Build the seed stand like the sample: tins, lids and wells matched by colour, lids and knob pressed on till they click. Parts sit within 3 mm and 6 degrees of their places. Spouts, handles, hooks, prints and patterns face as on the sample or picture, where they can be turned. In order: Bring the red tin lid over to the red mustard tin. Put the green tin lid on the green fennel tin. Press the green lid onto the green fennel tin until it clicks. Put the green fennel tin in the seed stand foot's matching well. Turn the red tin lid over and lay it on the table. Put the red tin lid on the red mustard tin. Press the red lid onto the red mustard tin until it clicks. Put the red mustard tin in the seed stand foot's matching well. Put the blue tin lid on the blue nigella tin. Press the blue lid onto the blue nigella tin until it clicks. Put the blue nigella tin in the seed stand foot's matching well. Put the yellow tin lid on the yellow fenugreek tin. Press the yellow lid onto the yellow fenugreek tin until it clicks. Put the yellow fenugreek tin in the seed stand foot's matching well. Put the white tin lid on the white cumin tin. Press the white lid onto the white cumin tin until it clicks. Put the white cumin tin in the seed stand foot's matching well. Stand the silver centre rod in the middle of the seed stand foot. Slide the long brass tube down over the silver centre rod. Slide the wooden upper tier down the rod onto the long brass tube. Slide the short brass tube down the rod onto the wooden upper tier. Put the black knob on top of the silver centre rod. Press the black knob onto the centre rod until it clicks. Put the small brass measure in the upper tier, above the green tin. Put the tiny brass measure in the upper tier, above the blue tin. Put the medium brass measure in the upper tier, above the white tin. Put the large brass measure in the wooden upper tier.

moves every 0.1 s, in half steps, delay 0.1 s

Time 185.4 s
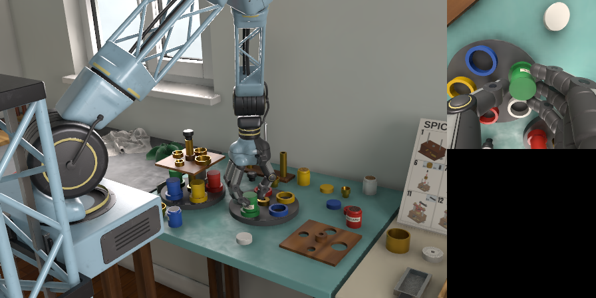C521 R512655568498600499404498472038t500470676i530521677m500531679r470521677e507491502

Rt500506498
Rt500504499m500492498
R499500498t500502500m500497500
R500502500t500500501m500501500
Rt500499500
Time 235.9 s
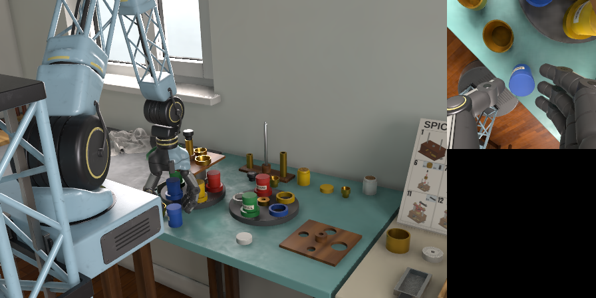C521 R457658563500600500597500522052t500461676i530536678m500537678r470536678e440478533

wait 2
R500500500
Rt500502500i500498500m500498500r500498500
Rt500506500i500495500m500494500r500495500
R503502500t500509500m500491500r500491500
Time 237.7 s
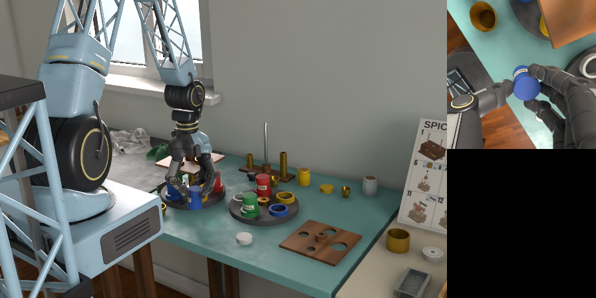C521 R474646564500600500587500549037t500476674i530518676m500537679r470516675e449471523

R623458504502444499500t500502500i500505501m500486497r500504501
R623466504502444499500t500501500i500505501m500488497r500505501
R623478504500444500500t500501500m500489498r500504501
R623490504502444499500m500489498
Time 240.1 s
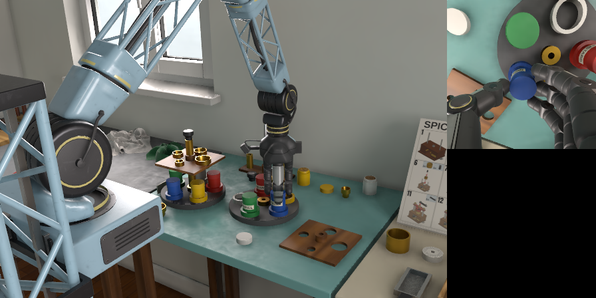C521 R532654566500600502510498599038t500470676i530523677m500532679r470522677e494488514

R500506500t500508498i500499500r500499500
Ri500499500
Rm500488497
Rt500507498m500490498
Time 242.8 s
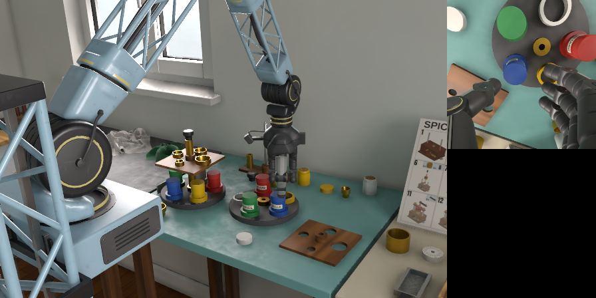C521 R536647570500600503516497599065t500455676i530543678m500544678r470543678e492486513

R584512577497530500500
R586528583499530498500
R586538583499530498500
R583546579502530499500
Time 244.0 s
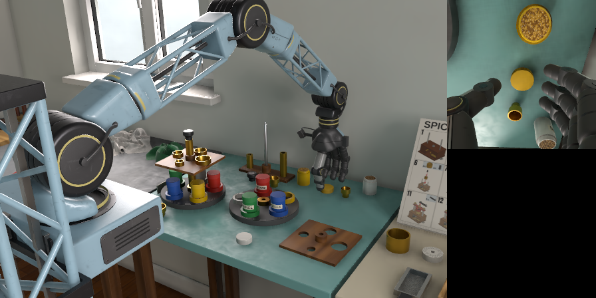C521 R575664606500600500561501579065t500455676i530543678m500544678r470543678e507531538

hold
R500516500t500503500i500497500m500497500r500497500
R500530500t500507500i500494500m500494500r500494500
R500530500t500510500i500490500m500490500r500491500
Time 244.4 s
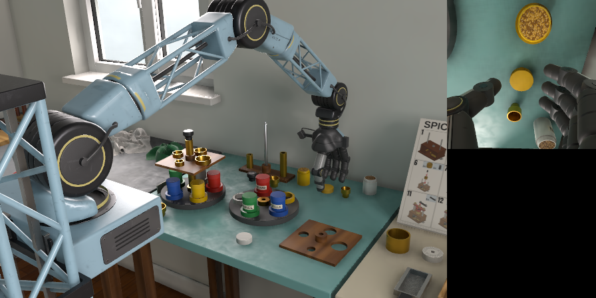C521 R575665606500600500561500579065t500455676i530543678m500543678r470543678e507531538

R502516499t500512500i500489500m500489500r500489500
R500504497t500512500i500488500m500488500r500488500
R499504498t500503499i500499500m500498500r500499500
Rt500507498i500497499m500497499r500498499
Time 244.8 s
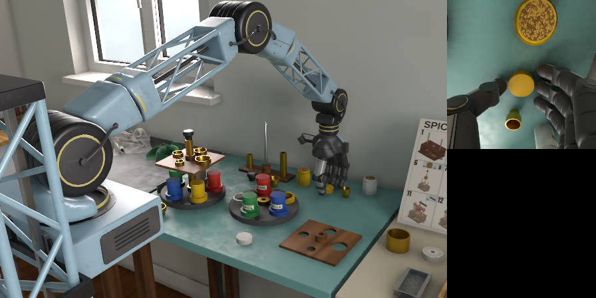C521 R575669606500600500561500579043t500465676i530531678m500532678r470531678e508534539

Rt500507498i500498499m500498499r500499499
hold
Rm500497500r500498500
R498492501
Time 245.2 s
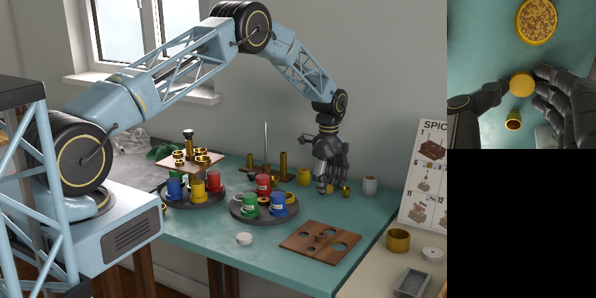C521 R575669606500600500561500579039t500469675i530528677m500531678r470529677e508534539

R497478502500502500500r500499500
R492454506500510500500m500494499r500499500
R486438514500522500500i500499500
R474434525500536500500r500499500
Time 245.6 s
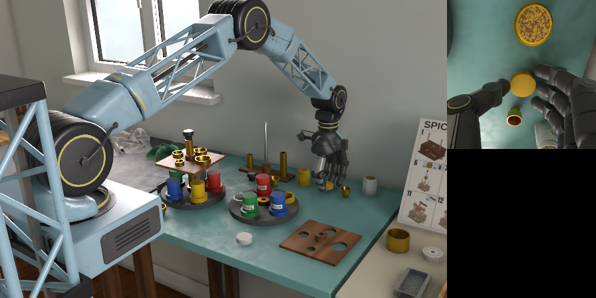C521 R575665606500600500563500578039t500470675i530528677m500532678r470528677e507531538

R463440534500550500500
R452456543500562500500
R448472547500568500500
R452492543498564501500
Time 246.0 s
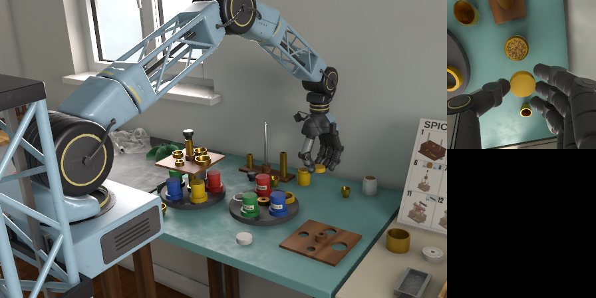C521 R568652613500600501585499553039t500470675i530527677m500532678r470527677e498523542

R462502535498552501500
R475510523500534500500
R486512514500520500500
R494510505
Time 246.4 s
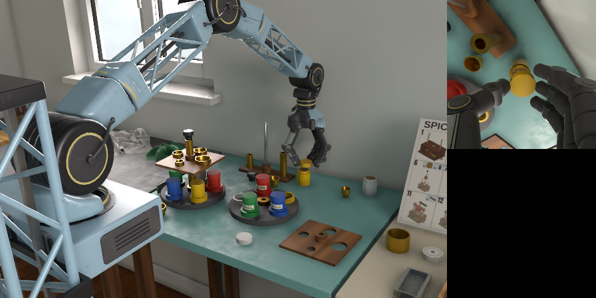C521 R560652620500600500598500518039t500470675i530527677m500532678r470527677e491524548

R498504501500502500500
hold
hold
hold
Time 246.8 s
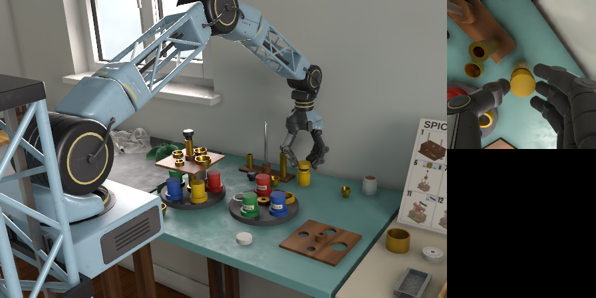C521 R559653621500600500599500514039t500470675i530527677m500532678r470527677e490525549

R500504500
R497506500
R497510500
R499510498
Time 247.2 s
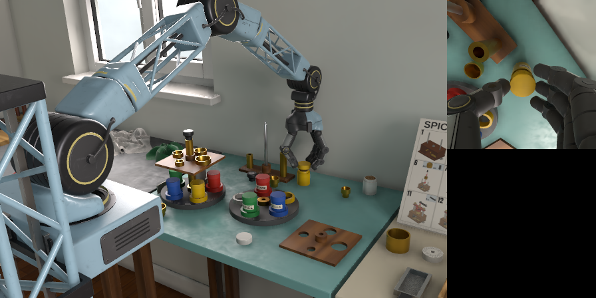C521 R558654621500600500599500514039t500470675i530527677m500532678r470527677e490525549

R499514498
R500516500m500493498
R500512500
hold
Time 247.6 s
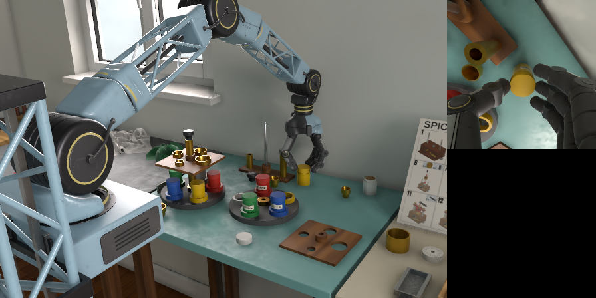C521 R558657621500600500599500514039t500470675i530527677m500532678r470527677e490527550

hold
hold
Rt500503500m500495499
R500502500t500501500m500498500
R500500500t500499500m500501500
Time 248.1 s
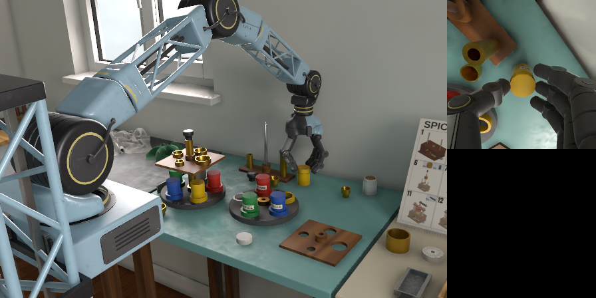C521 R558657621500600500599500514039t500470675i530527677m500532678r470527677e490527550

Ri500501500r500501500
R500498500t500499500i500502500m500501500r500502500
R500496500t500499500m500501500
R500484500t500497500i500504500m500503500r500504500
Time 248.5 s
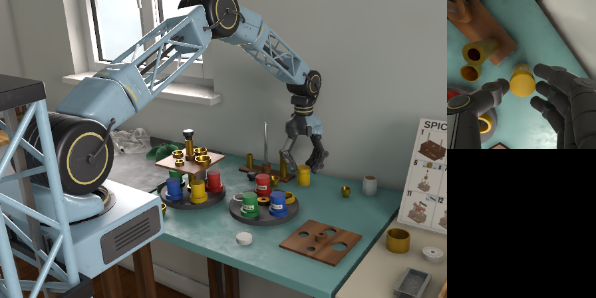C521 R558657621500600500599500514042t500468676i530527677m500533678r470528677e490527550

R503476500t500494500i500507500m500506500r500507500
R514476502t500494500i500507501m500504500
R531484504m500502500r500505501
R543492506m500499500
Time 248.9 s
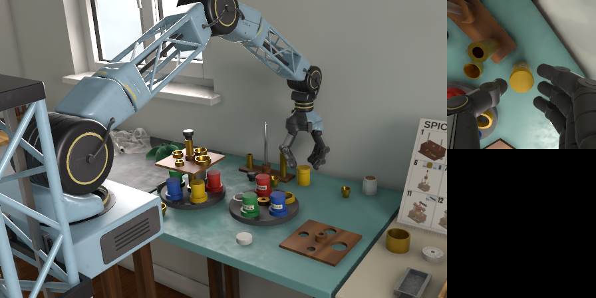C521 R559654621500600500599500514050t500464676i530533677m500538678r470534677e490526549

R546498507i500502500
R532508505t500499500
R517516502
R503522500
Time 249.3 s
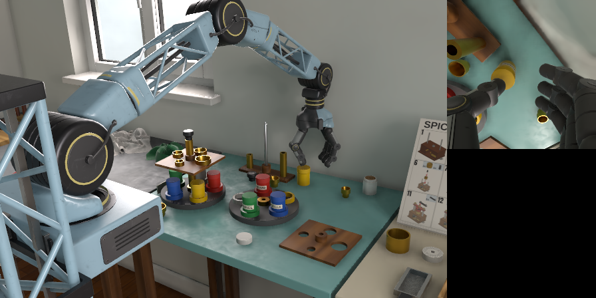C521 R568653622500600500599500514052t500462676i530536678m500537678r470536678e495532549

R498524501
R497532500
R497536500
R497536500
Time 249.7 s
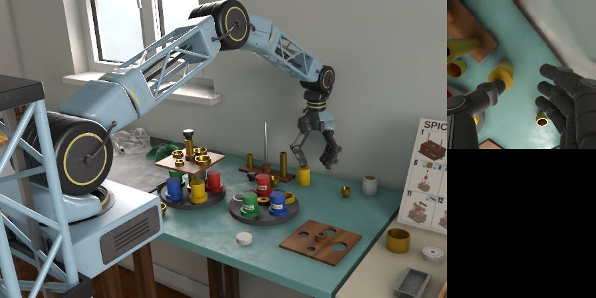C521 R568655622499600500599501514052t500462675i530537678m500537678r470536678e496534549

R498534501t500499502
R500520500t500498503
R500506500
R493494498t500497503
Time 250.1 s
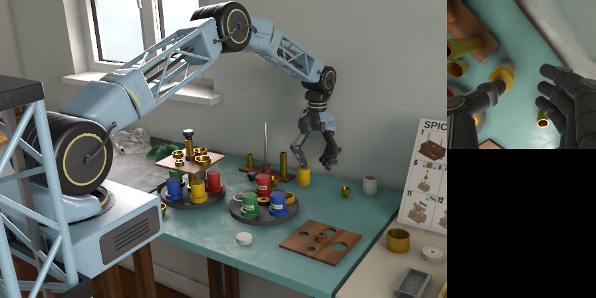C521 R568655622497600500599503514051t500463675i530537678m500537678r470536678e497535549

R480486498
R463486496
R452494494t500499500
R459512494t500501499
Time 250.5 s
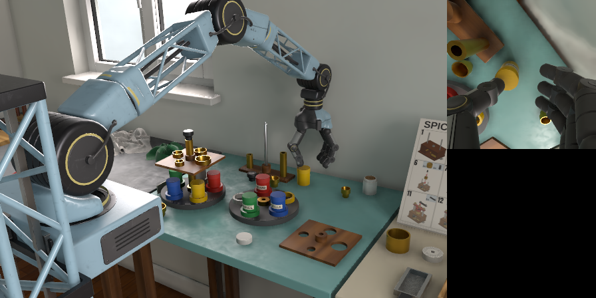C521 R564653622499600500599501514053t500460677i530537678m500537678r470536678e494529549

R478526497500502500500
R492534499500502500500t500501499
R499532498
R500518500
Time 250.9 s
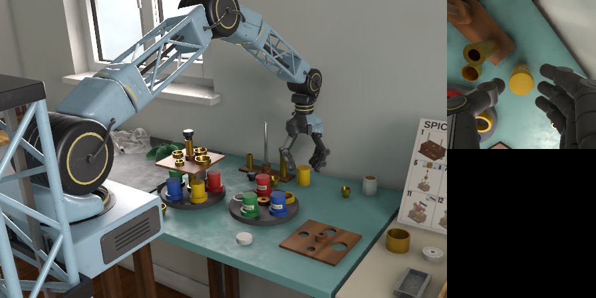C521 R559657621500600500599500513052t500461676i530537678m500537678r470536678e491527550

hold
hold
hold
R500502500t500503500i500498500m500498500r500498500
Rt500506500i500495500m500494500r500495500
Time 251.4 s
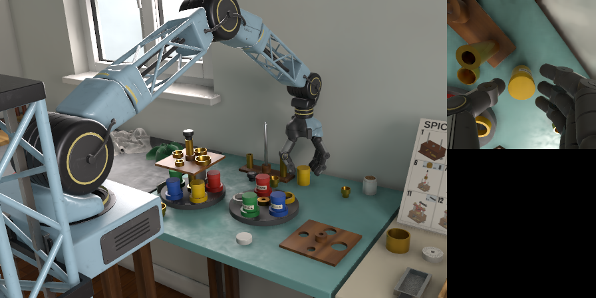C521 R559659621500600500599500513052t500461676i530537678m500537678r470536678e491529550

Ri500491500m500491500r500491500
Rt500506500i500495500m500495500r500495500
Rt500506500i500495500m500494500r500495500
R499498498500498500500t500502500i500500499m500498500r500499500
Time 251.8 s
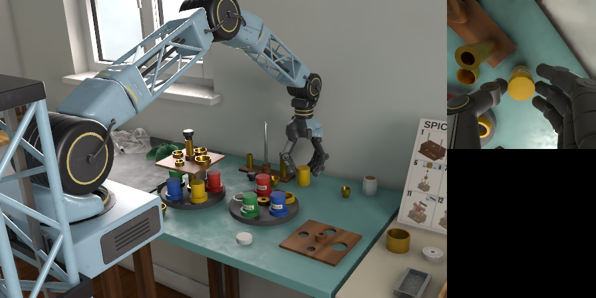C521 R559660621500600500599500513041t500466676i530530678m500531679r470530678e491529550

R499492496500494500500t500513496i500494499m500492498r500494499
R498484494500486500500t500525490i500488496m500485495r500488496
R494478487500468500500t500529488i500486496m500482494r500486495
R488478479500448500500t500521492i500492498r500492497
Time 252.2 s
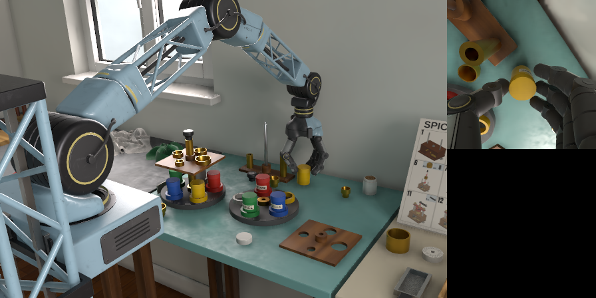C521 R558658621500600500598500520037t500473674i530522676m500534679r470521676e491526549

R486478473500432500500t500512496m500478495r500498500
R484480470500424500500t500508498i500501501m500480496r500502502
R482482468498420501500t500506499i500502501m500481496r500503502
R482484468498418501500t500505499i500503501m500482496
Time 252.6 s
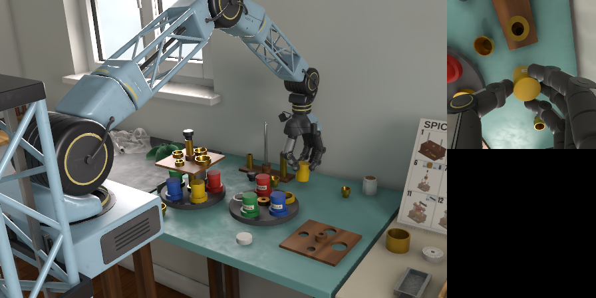C521 R556654616501600501581499558037t500476674i530517675m500537679r470517675e493519544

R484486467500418500500t500504499i500504501m500484496r500503500
R484488467500418500500t500503499i500504501m500485497r500503501
R482488468500418500500t500503499m500486497r500503501
R484488470501418502500i500502501m500484496
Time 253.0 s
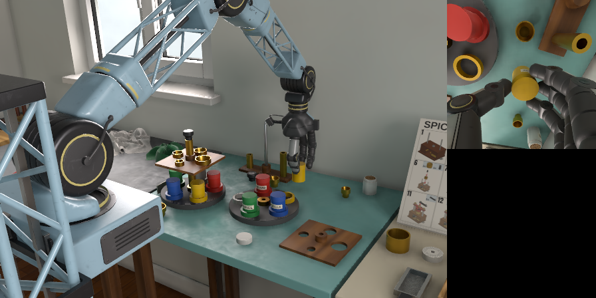C521 R552651609501600501535499594038t500473675i530521676m500535679r470520676e496511536

R484490467501418502500t500506498m500484496
R484490467500418500500t500508498i500499500r500499500
R482492468498418501500t500510497
R481492469500418503500t500511497m500485496r500498499
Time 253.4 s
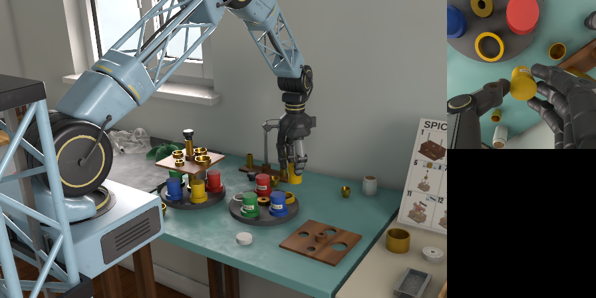C521 R549649602500600501477499597038t500471675i530523677m500532679r470522677e501506527

R485494468500418503500
R485492468501418502500i500499500
R482494468501418502500t500509498
R482496468501418502500
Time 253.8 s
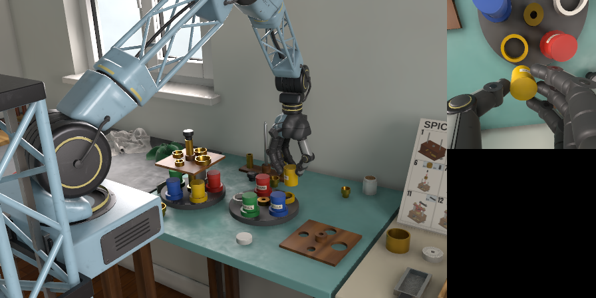C521 R545648596499600501426499568038t500471675i530522676m500533679r470520676e506503518

R484498467500418500500r500501500
R485498468498420501500t500509498m500486497
R485500471498426501500t500508498i500501500m500487497r500501501
R486502476500436503500t500507498m500488497
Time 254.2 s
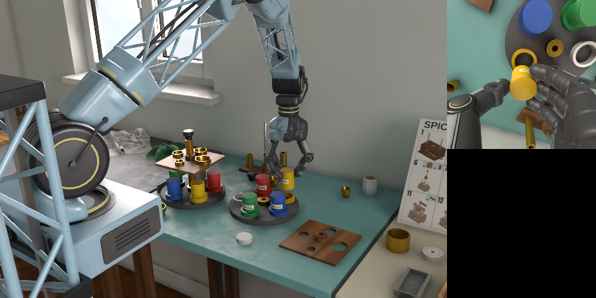C521 R542647589498600500401498515038t500471676i530521676m500533679r470520676e511501509

R489506483501456502500
R494508489500474500500t500506498i500501500r500501500
R496506495500488500500
Rm500487497
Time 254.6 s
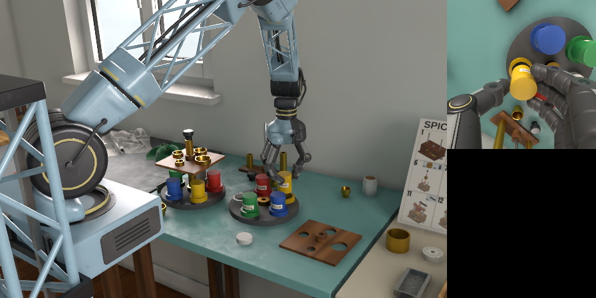C521 R539648586498600500402498481038t500471676i530522677m500533679r470521677e514502505

Rt500507498m500486497
Rt500508498i500499500r500499500
Rt500509498m500485497
R503502500
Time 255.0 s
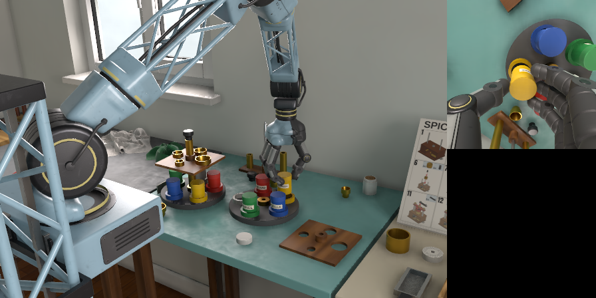C521 R539649585498600500402498479038t500470676i530522677m500532679r470522677e515502504

R504506499
R503512500t500508498m500488497
R502514499t500507498i500501500r500501500
R500518500t500506498m500489497
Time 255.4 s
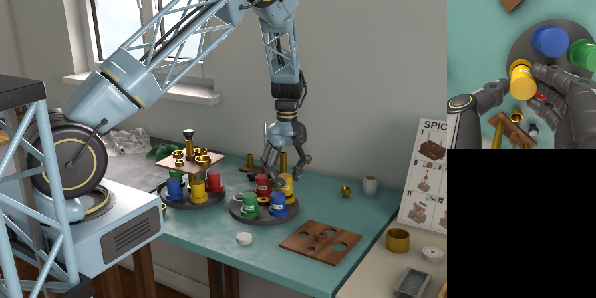C521 R540650585498600500402498479038t500470676i530521676m500532679r470521677e515503505

R500520500t500506499i500502501
R500520500t500505499
R500518500t500506498i500501500m500487496
Rt500507498
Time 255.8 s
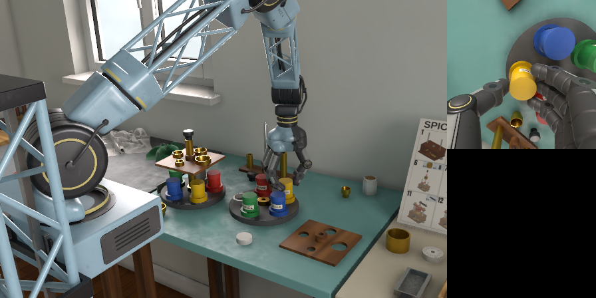C521 R540654585498600500402498479039t500470676i530523677m500532679r470522677e516505506

R498504501
Rt500508498i500499500
Rt500510498m500487497r500499500
Rt500508498m500490498
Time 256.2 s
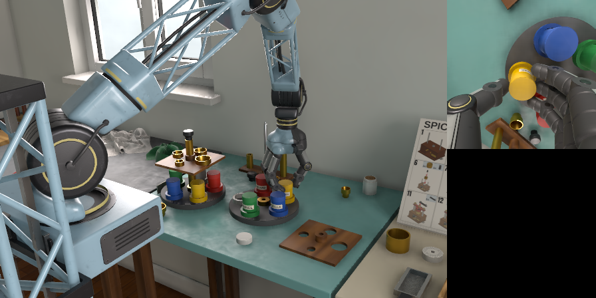C521 R540655585498600500402498479038t500470676i530523677m500531679r470522677e516506507

R500502500t500503499m500496499
Rt500499500i500501500m500500499r500501500
Ri500502500m500501500r500502500
Rt500498500
Ri500503500r500502500
Rt500496500i500504500m500502500r500504500
Rt500493500i500509501m500506500r500510501
Rt500491500i500512501m500509499r500514501
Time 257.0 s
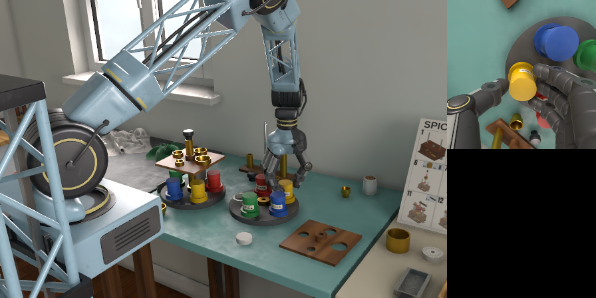C521 R540656586498600500402498479044t500467676i530526677m500534679r470525677e516506507

Rt500489500i500514501m500510499r500516501
Ri500512500r500512500
Ri500508500m500503500r500508500
hold
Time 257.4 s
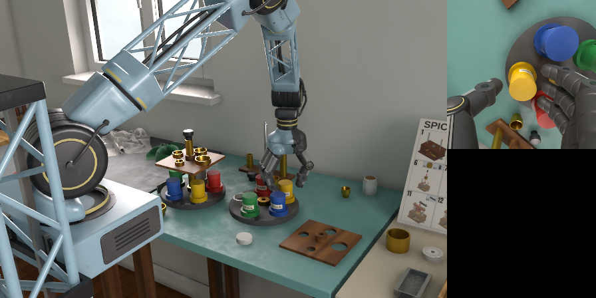C521 R540656586498600500402498479064t500456676i530541678m500544678r470541678e516506507

Rm500499500
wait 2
R500496500
R499486498
R498474497
R494460492500504500500
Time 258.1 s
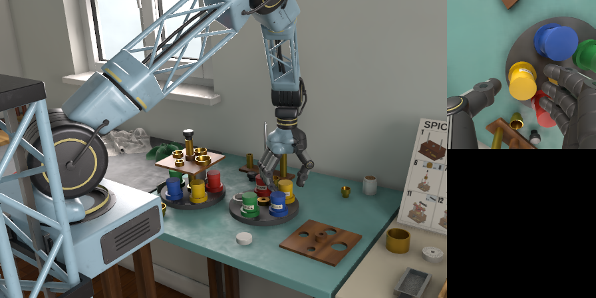C521 R540655585498600500402498479065t500455676i530543678m500544678r470543678e516505506

R489448483500510500500
R476448463500518500500
R462456443499528498500
R446470423499538498500
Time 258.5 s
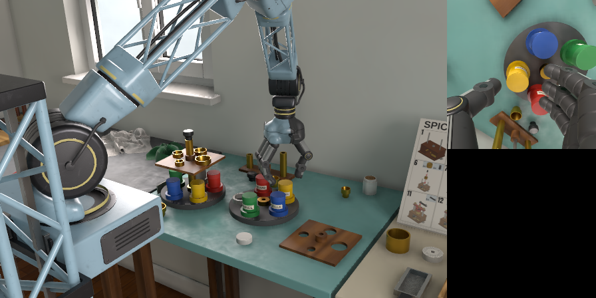C521 R537645582498600500401498486065t500455676i530543678m500544678r470543678e512497502

R435482411500546500500
R430496402500550500500
R432508401498550501500
R430524402498550501500
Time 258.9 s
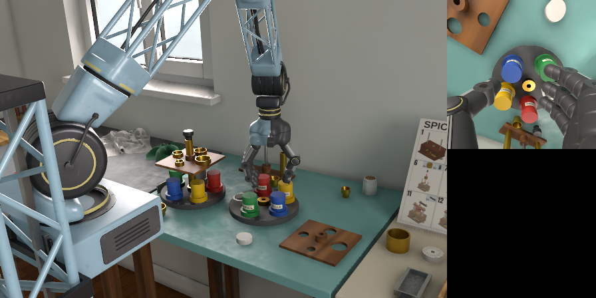C521 R525641564500600501401499517066t500455676i530543678m500544678r470543678e500482496

R434536404497548500500
R441550416497542500500
R450562430497536500500
R465570449498526501500
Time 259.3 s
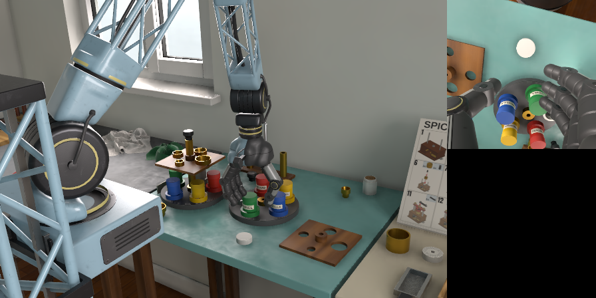C521 R511648545500600501413500549066t500455676i530543678m500544678r470543678e491476497

R478568466500516500500
R489556483500508500500
R494538492
R499518498
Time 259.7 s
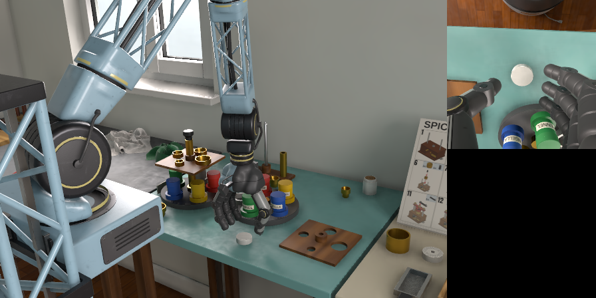C521 R506662537500600501420500561065t500455676i530543678m500544678r470543678e492482507

hold
hold
hold
R500516500t500504500i500497500m500497500r500497500
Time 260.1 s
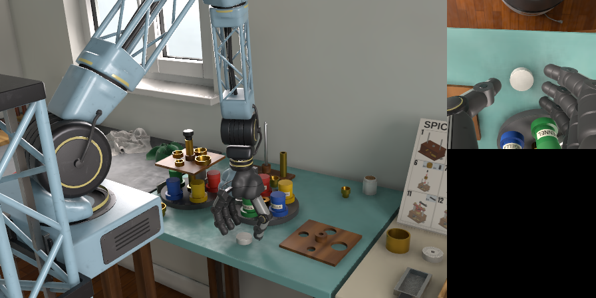C521 R506664537500600500421500561065t500455676i530543678m500544678r470543678e493484509

R500530500t500507500i500493500m500493500r500493500
R500530500t500511499i500490500m500490500r500490500
R500516500499500498500t500512499i500488500m500488500r500488500
Rt500511500i500489500m500488500r500489500
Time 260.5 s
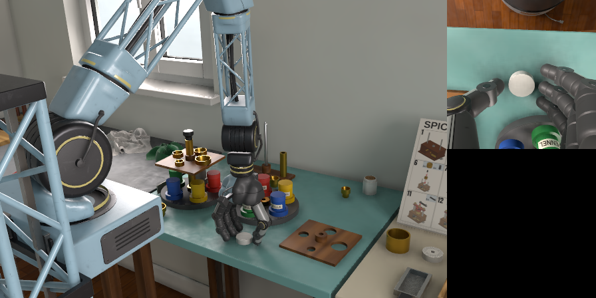C521 R506669537500600500421500561052t500461676i530536678m500537678r470536678e494487513

R500504500t500503500i500499500m500499500r500499500
Rt500506499i500498500m500497500r500499500
Rm500497500r500499500
Rt500505499i500497500m500495500
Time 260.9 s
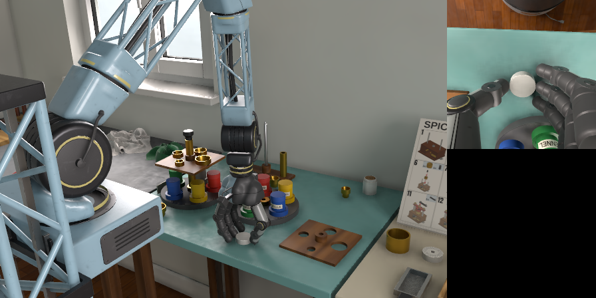C521 R506669537500600500420500561041t500469675i530530678m500533678r470531678e494487514

R502502499t500504499
R503490500t500504499m500494499r500498499
R505474503t500504499i500498499
R516448510500500500500m500493499r500498500
